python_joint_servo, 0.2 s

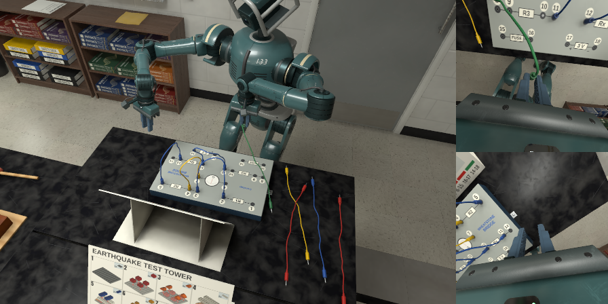R joints 84 51 -79 101 -100 92 53, 500 -247 991, 15 -1 -99, -8 -100 0, 26. L joints 111 32 -100 137 -74 77 -65, 256 84 1012, -4 0 -100, 24 -97 -1, 12. Torso joints 407. Base. Camera 1106 581 1883, -56 -38 -73, -58 81 2
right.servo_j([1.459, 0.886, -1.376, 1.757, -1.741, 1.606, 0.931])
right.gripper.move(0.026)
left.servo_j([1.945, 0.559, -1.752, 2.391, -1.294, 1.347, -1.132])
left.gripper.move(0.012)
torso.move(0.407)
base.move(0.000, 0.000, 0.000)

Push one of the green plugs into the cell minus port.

right.servo_j([1.460, 0.886, -1.375, 1.757, -1.739, 1.607, 0.931])
left.servo_j([1.990, 0.293, -1.770, 2.283, -1.450, 1.340, -1.023])
left.gripper.move(0.000)
torso.move(0.406)
